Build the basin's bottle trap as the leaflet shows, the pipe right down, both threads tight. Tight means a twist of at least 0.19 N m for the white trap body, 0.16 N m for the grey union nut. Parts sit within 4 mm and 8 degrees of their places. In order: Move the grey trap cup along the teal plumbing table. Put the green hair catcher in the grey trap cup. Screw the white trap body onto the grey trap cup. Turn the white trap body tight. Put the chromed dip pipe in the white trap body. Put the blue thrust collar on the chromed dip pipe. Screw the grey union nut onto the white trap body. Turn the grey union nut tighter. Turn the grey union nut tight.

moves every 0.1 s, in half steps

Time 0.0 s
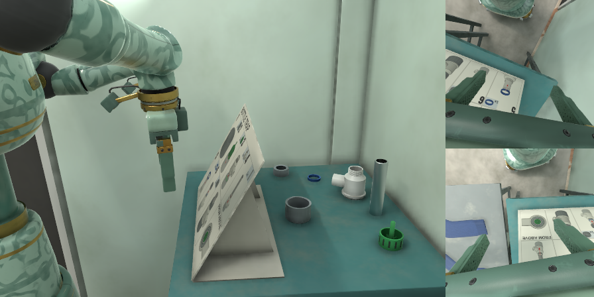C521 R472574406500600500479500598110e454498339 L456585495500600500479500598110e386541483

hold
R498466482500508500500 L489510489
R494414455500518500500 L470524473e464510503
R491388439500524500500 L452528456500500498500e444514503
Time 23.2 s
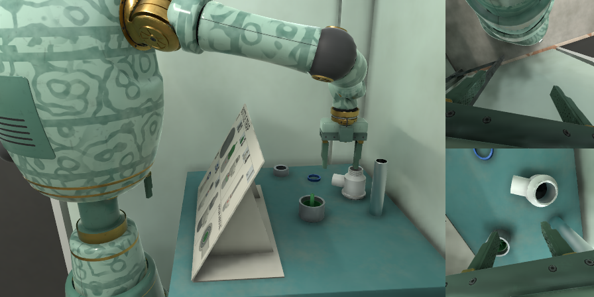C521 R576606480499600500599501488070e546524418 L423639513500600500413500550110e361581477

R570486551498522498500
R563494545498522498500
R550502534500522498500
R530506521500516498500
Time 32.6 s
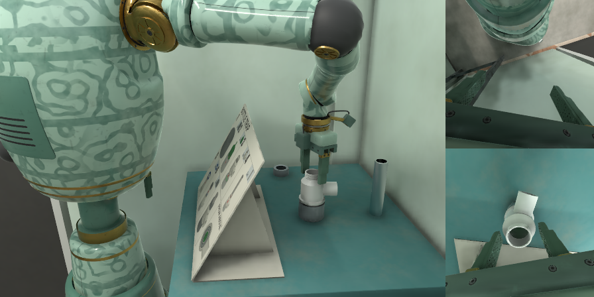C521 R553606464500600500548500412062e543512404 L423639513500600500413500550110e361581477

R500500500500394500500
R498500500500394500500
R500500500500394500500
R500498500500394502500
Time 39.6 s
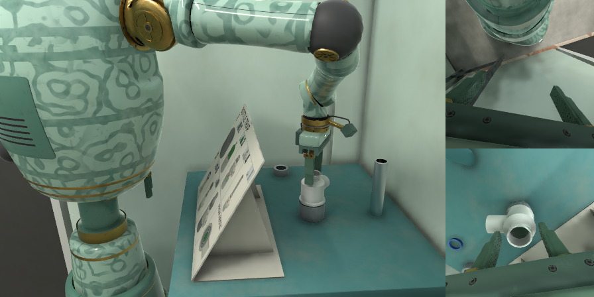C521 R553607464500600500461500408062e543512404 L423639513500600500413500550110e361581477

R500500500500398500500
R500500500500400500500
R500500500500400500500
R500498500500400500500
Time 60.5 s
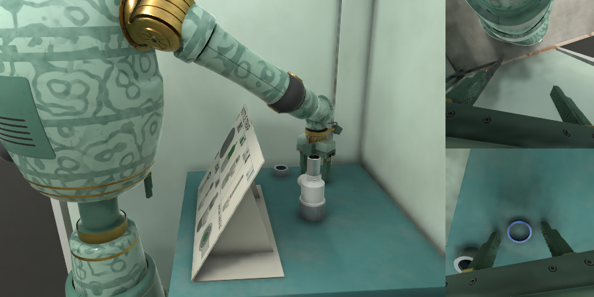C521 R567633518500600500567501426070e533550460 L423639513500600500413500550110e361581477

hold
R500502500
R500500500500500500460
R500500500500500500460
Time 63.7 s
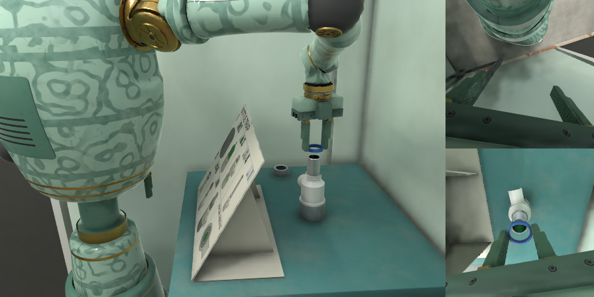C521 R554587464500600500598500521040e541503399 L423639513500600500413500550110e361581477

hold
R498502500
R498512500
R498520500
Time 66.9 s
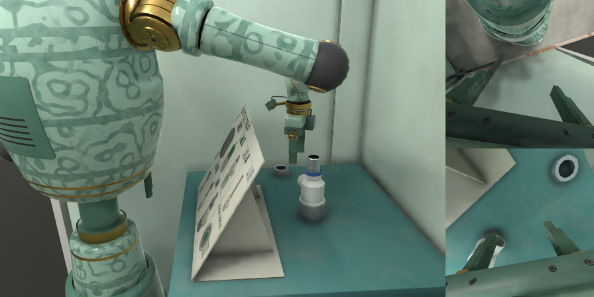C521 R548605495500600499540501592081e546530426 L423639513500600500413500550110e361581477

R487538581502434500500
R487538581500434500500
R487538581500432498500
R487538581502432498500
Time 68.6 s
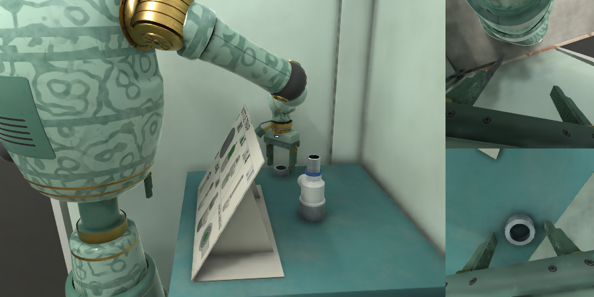C521 R542630530500600500433500574081e534545465 L423639513500600500413500550110e361581477

R500520500
R500510500
hold
hold
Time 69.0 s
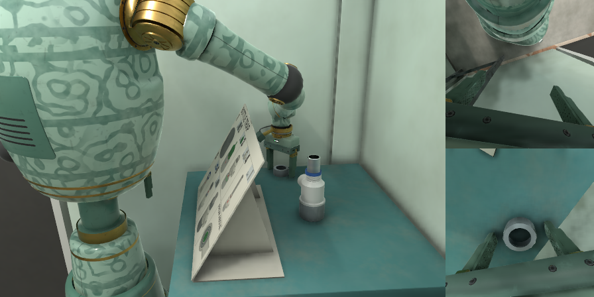C521 R542633530500600500433500574081e533546466 L423639513500600500413500550110e361581477

R500500500500500500460
R500500500500500500460
R500500500500500500460
R500498500500500500490
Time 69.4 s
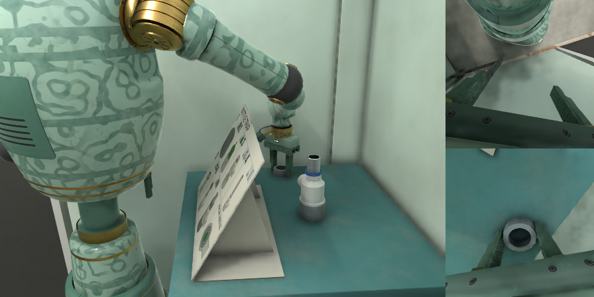C521 R542633530500600500433500574050e533546466 L423639513500600500413500550110e361581477

R500498500500500500490
R500500500500500500490
hold
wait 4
R513472499500502500500
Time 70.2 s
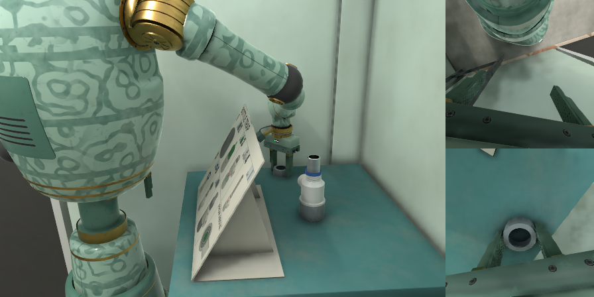C521 R542633530500600500433500574050e533546466 L423639513500600500413500550110e361581477

R525444498500506500500
R534426487500508500500
R534416475500508500500
R530416460500508502500
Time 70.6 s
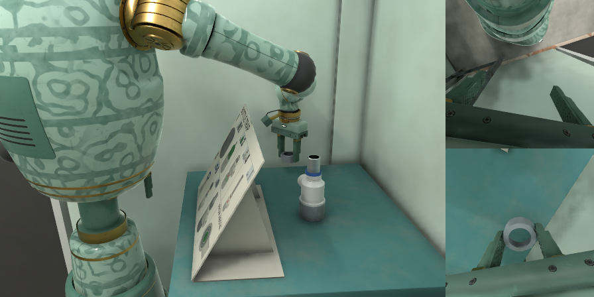C521 R549618527501600501437500578050e540538459 L423639513500600500413500550110e361581477

R521420445498508502500e534460434
R511426433498508502500
R505432423500508502500
R500440418500508502500
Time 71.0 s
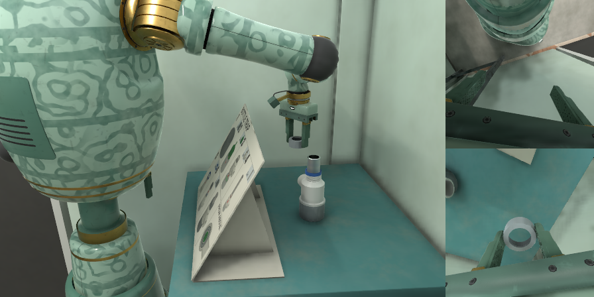C521 R552601513500600501442499581050e547529443 L423639513500600500413500550110e361581477

R495448413498508502500
R496454409498508502500
R497460405498508502500
R496468403500508502500
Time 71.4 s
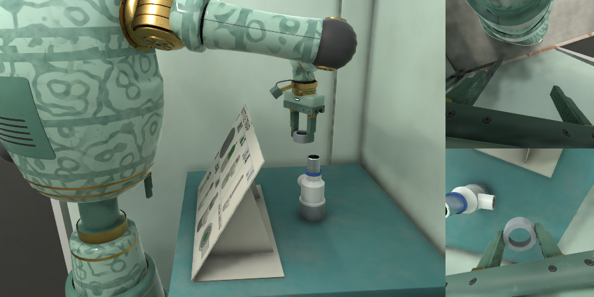C521 R552591494500600500447500585050e548519423 L423639513500600500413500550110e361581477

R498474401500506500500
R501482400498508500500
R504488404498508502500
R506494421500508502500
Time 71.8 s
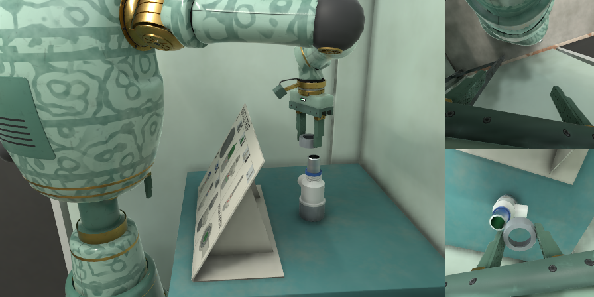C521 R552586472500600500451500587050e543509404 L423639513500600500413500550110e361581477

R505500442500506502500
R503502470500504500500
R502500492
R500500500498500500500
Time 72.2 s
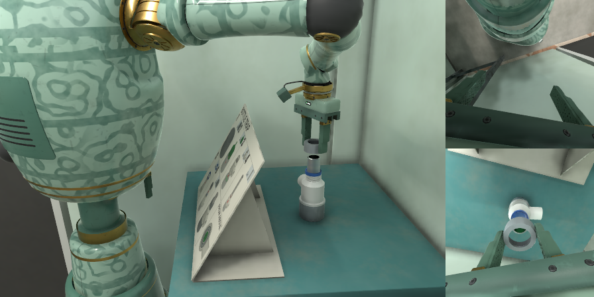C521 R553587464500600501454499589050e540504398 L423639513500600500413500550110e361581477

hold
hold
R500512500
R500524500
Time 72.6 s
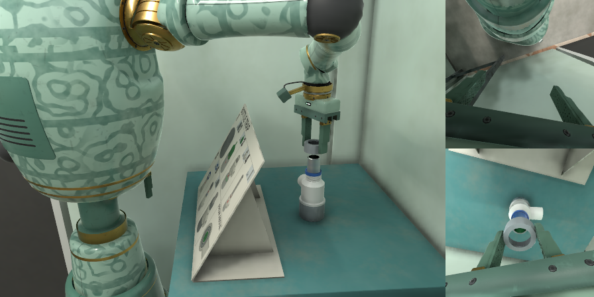C521 R553588464500600500454500589050e540505399 L423639513500600500413500550110e361581477

R500530500
R500528500
R500524500
R500518500
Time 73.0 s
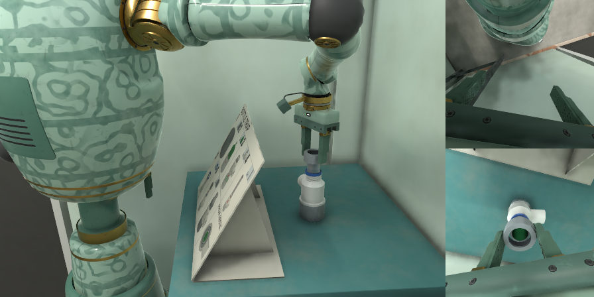C521 R553594464500600500454500589050e542507400 L423639513500600500413500550110e361581477

R500514500
R500514500
R500520500
R500522500
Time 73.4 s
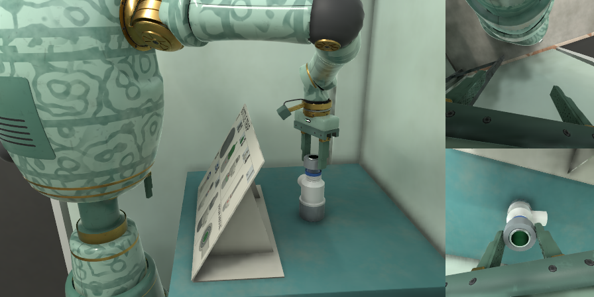C521 R553598464500600500454500589050e542508402 L423639513500600500413500550110e361581477

R500522500
R500520498
R500516500
R498512500
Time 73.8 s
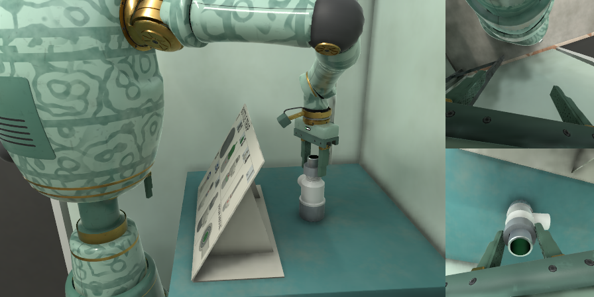C521 R553602464500600500454500589050e543510403 L423639513500600500413500550110e361581477

R498516500
R500518500502508500500
R500520500500544500500
R500518500500584502500
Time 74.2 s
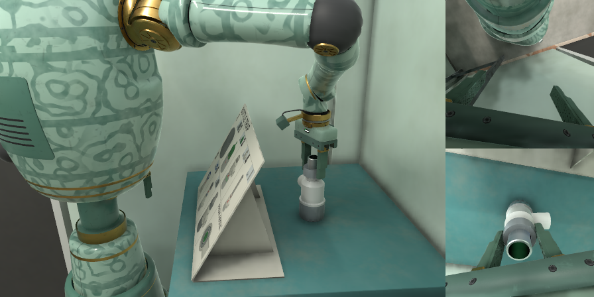C521 R553604464501600500467500595051e543511404 L423639513500600500413500550110e361581477

R500514500500602502500
R500512500500604500500
R498512500500604500500
R500512498500604500500
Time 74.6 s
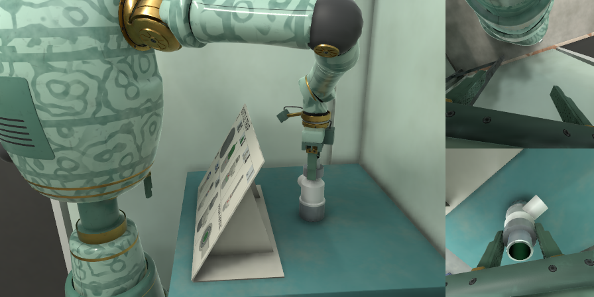C521 R553604464501600500535500594051e543511404 L423639513500600500413500550110e361581477

R500510498500604500500
R500510500500604500500
R500510500500604500500
R500510500500604500500
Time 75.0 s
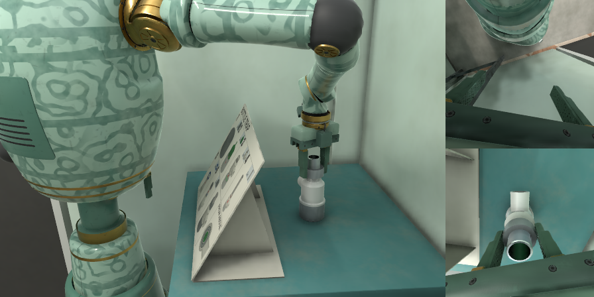C521 R553604464501600500591499541050e543511404 L423639513500600500413500550110e361581477

R500510500500606500500
R498510500500606502500
R498510498500604502500
R498510498500604500500
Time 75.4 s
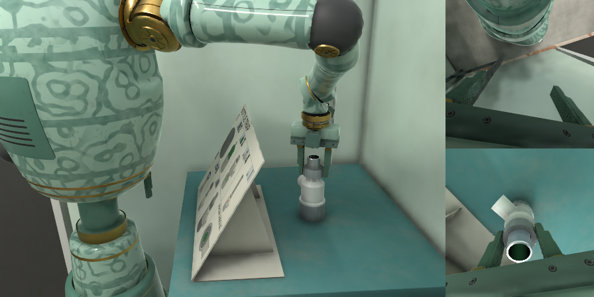C521 R553604464501600500589500455050e543511404 L423639513500600500413500550110e361581477

R498510500500604500500
R500510500500604502500
R500510500500606502500
R498508500500606502500
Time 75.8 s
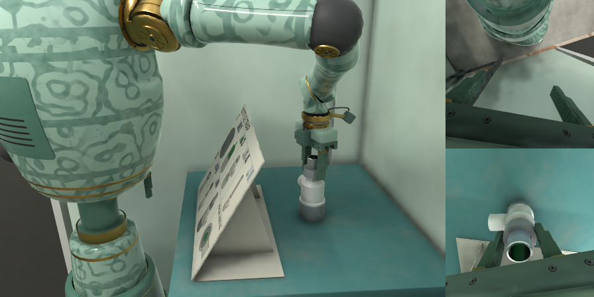C521 R553604464500600500530500405050e543511404 L423639513500600500413500550110e361581477

R498508500500604500500
R498508500500604500500
R498508500500604502500
R500508500500604502500
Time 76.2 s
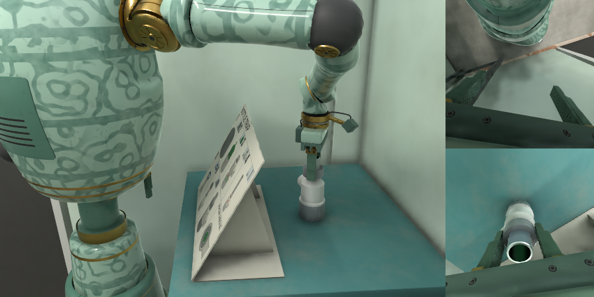C521 R553604464500600500453500412050e543511404 L423639513500600500413500550110e361581477

R498508500500606502500
R498508500500604500500
R498508500500604500500
R500508500500598502500
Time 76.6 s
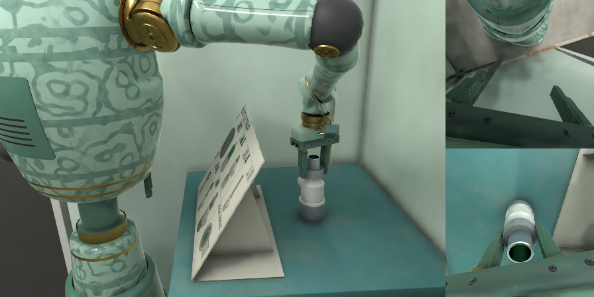C521 R553605464501600500404501472050e543511404 L423639513500600500413500550110e361581477

R500508500500560502500
R498508500500520500500
hold
R500506500500502502500
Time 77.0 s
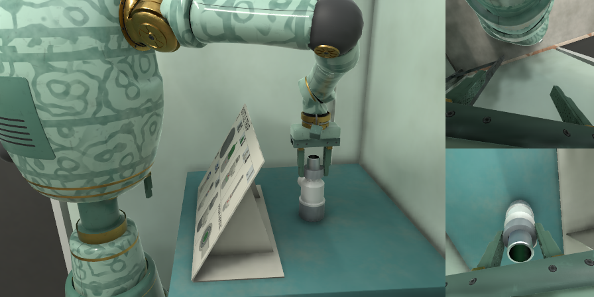C521 R553605464501600500400501499050e543511404 L423639513500600500413500550110e361581477

hold
hold
R498504500
R498500500500500500522
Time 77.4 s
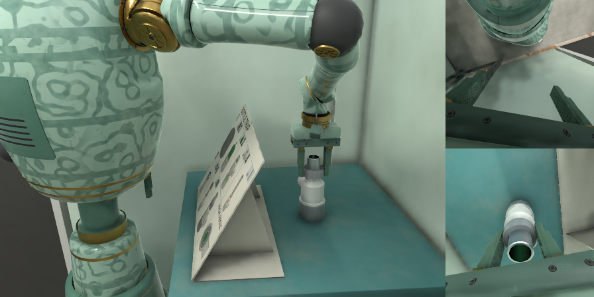C521 R553605464500600500400500499050e543511404 L423639513500600500413500550110e361581477

hold
hold
R500498500
R500498500500492502500
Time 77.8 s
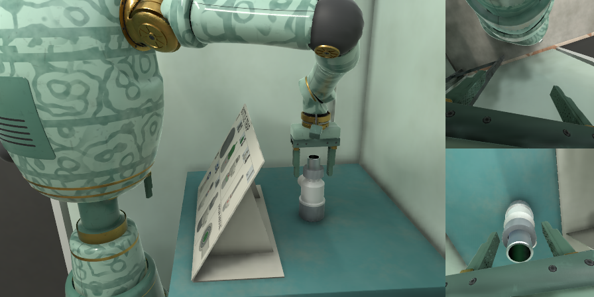C521 R553604464500600500400500498072e543511404 L423639513500600500413500550110e361581477

R500500500500454502500
R500500500500416500500
R500500500500398500500
R500498500500394500500
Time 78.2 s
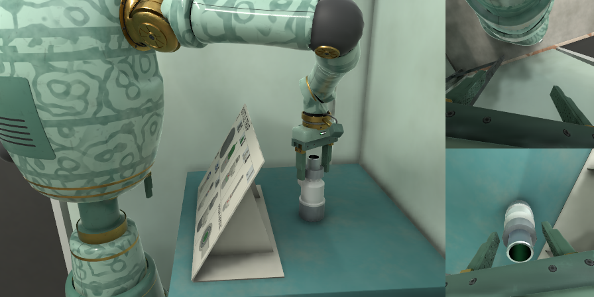C521 R553605464500600500421499439072e543511404 L423639513500600500413500550110e361581477

R500500500502394500500
R500500500502394500500
R500500498500394500500
R500500500500394500500
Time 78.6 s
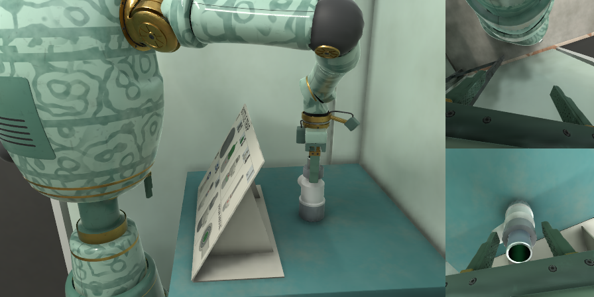C521 R553605464500600500490500400072e543511404 L423639513500600500413500550110e361581477

R500500500500394500500
R500500500500394500500
R500500500502394500500
R500500500502394500500
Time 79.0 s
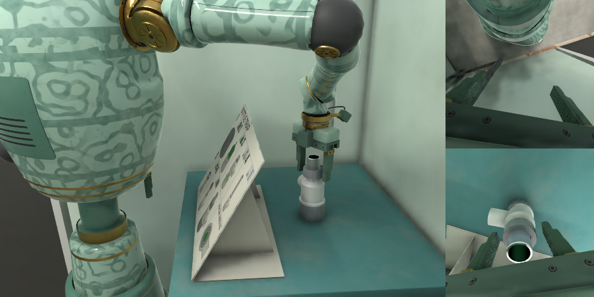C521 R553605464500600500566500425072e543511404 L423639513500600500413500550110e361581477

R500498500500396500500
R500498500500394500500
R500500500500394500500
R500500500500394500500
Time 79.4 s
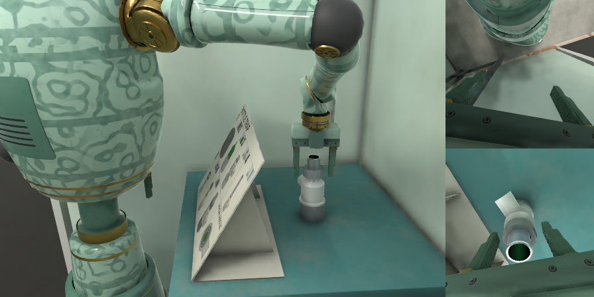C521 R553604464501600500600499496072e543511404 L423639513500600500413500550110e361581477

R500500500500396502500
R500500500500396502500
R500500500502394500500
R500500500502394500500
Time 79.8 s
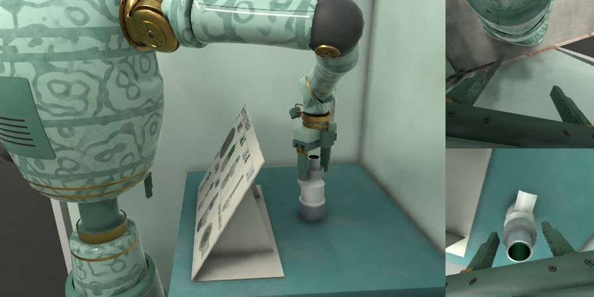C521 R553605464500600500571500570072e543511404 L423639513500600500413500550110e361581477

R498500500500394500500
R498500500500396500500
R500500500500396500500
R500500500500394500500
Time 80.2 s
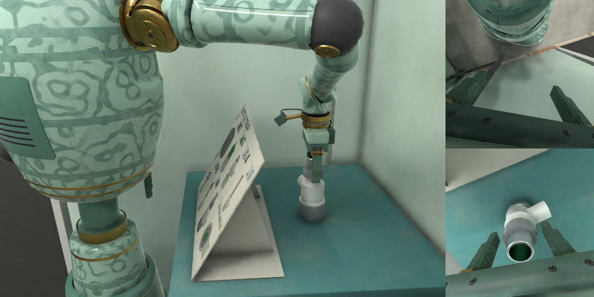C521 R553605464501600500498500600072e543511403 L423639513500600500413500550110e361581477

R500500500500394502500
R500498500500402502500
R500500500500440500500
R500500500500480500500
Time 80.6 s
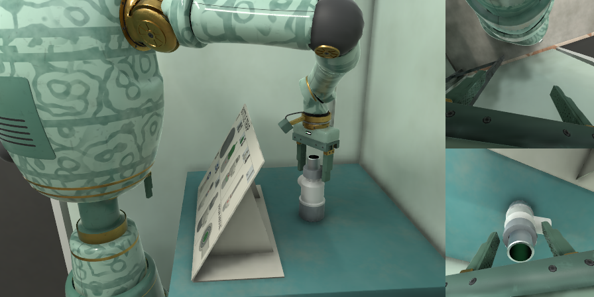C521 R553605464500600500444500583072e543511404 L423639513500600500413500550110e361581477

hold
hold
R500496500
R500492500500500500460
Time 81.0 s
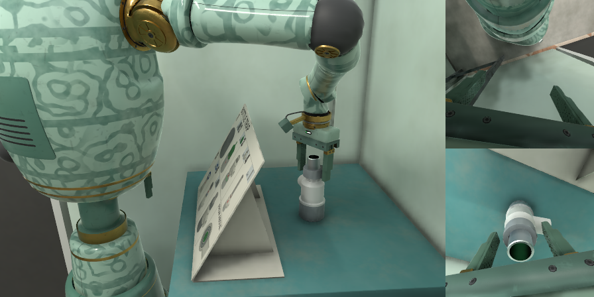C521 R553604464500600500444500583072e543511403 L423639513500600500413500550110e361581477

R500494500500500500460
R500498500500500500460
R500500500500500500490
R500500500500500500490
R500506500500500500490
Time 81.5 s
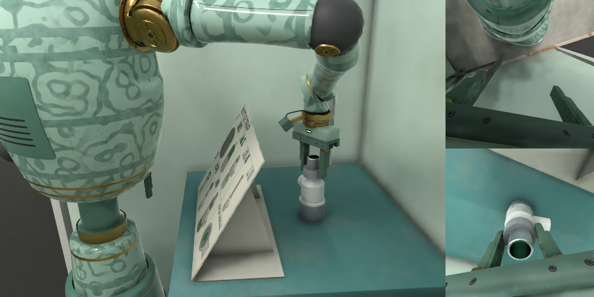C521 R553604464500600500444500583050e543511403 L423639513500600500413500550110e361581477

R500512500500508500500
R500514500500546500500
R500514500500586500500
R500514500500602500500
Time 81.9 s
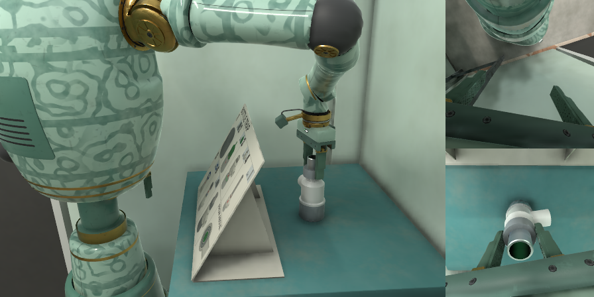C521 R553604464500600500484500599050e543511403 L423639513500600500413500550110e361581477

R498512500500606500500
R498512500500608500500
R500512498500608500500
R500512498500608500500
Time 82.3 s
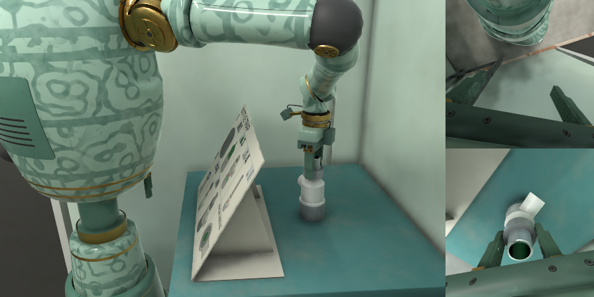C521 R553604464501600500561499579050e543511403 L423639513500600500413500550110e361581477

R500512500500606500500
R500512500500606500500
R500512498500608500500
R498510498500606500500
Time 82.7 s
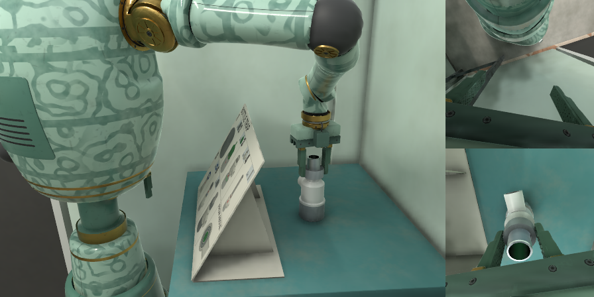C521 R553604464501600500599499510050e543511403 L423639513500600500413500550110e361581477

R498510498500606500500
R500510500500608502500
R500510500500608502500
R498510498498606500500
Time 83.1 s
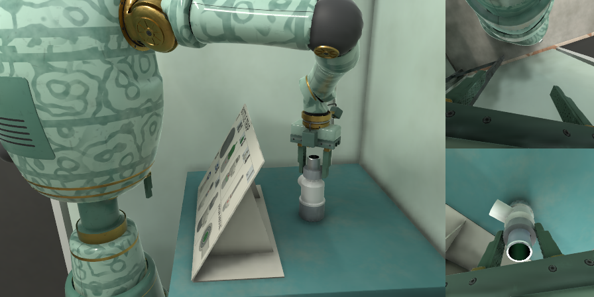C521 R553604464500600500575500434050e543511404 L423639513500600500413500550110e361581477

R498510498498606500500
R498510498500606500500
R498510498500608500500
R498510500500608502500
